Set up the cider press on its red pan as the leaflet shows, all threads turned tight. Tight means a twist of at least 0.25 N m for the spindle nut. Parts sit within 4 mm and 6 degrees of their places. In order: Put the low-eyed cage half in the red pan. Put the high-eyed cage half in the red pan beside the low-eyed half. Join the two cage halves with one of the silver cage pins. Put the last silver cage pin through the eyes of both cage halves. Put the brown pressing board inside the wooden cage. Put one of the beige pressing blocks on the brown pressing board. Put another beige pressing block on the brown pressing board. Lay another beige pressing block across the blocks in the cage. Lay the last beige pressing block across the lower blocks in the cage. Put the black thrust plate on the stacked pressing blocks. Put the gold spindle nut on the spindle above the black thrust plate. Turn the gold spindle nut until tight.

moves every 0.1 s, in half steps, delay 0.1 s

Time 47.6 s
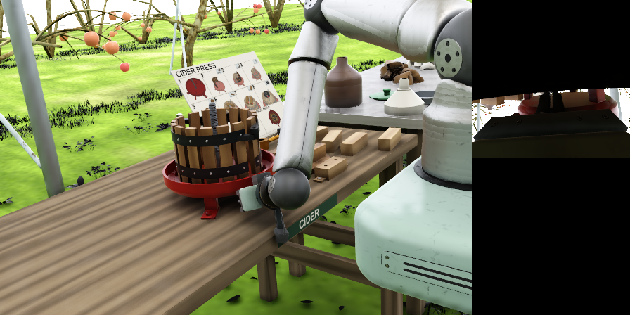C518 R497608510468541585407500464005e545508498

R511496471498502501500
R511498463494506500500
R508500461490510501500
R501502470485518501500
R495504479479526501500
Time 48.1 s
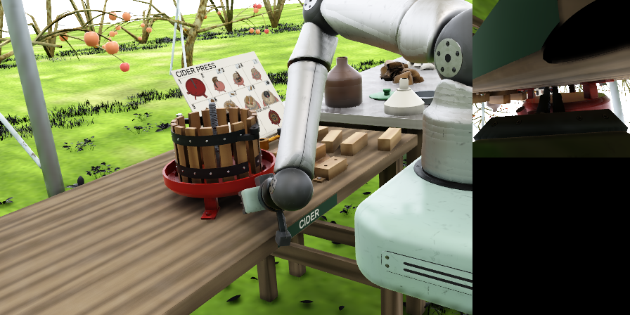C518 R499608502471544585405498468005e545509498

R490504484477530501500
R490506484479532501500
R491506486481532500500
R491504486483532499500
R490504484485534499500
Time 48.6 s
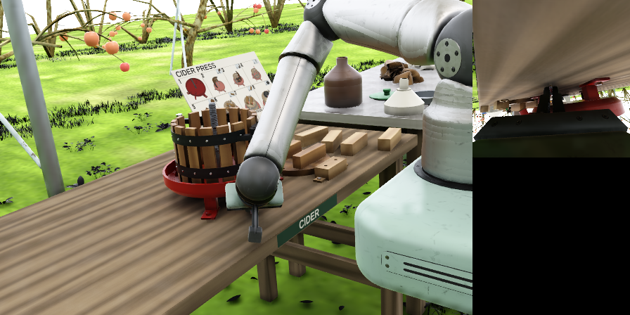C518 R497609497494560580400494497005e545511498

R490504484487536498500
R492504484489536497500
R492504484491536497500
R490504484494536496500
R490502484496536493500
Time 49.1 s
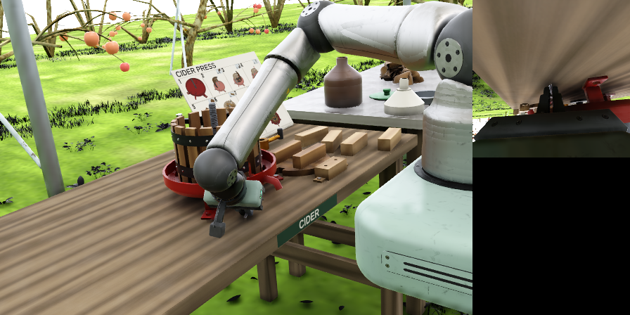C518 R495609493522568570405498532005e541517497

R490502484497536492500e463514483
R490502484500536494500e449496473
R490502484504536492500e440484465
R490502484505536490500e439484461
R490502484507534489500e437484456
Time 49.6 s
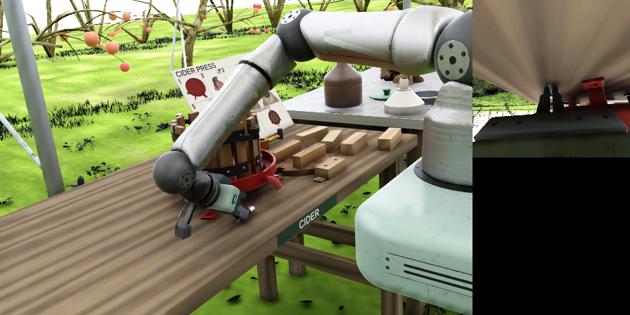C518 R492609488549566556423504563005e528518491

R490500484509534489500e438490453
R490500484512532485500e439494449
R491498486514532485500e440500446
R489498487514528485500e442498441
R490498489513524487500e447502444
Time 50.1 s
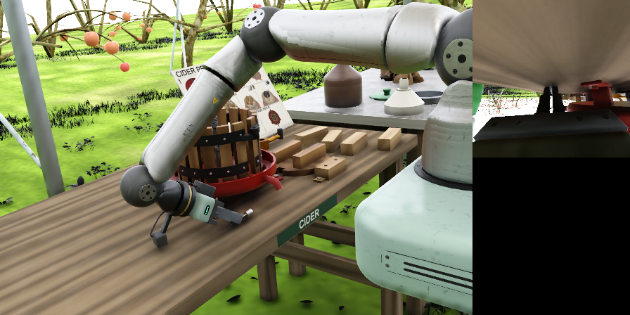C518 R490608484573554541448505585005e511516478

R491500491511518490500e459506453
R494500496510514492500e472510467
R495502497508510493500e478510472
R495502497506508494500
Re489508487
